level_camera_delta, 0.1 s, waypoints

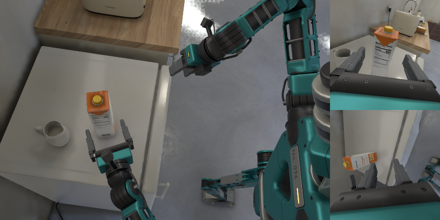R 98 660 461, -46 88 14, 87 41 28, 42. L -117 762 306, -35 17 92, 94 1 35, 94. Camera 954, 7 89 44, 100 -8 0

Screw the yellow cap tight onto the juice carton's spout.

R500500500 L506493486500501500500
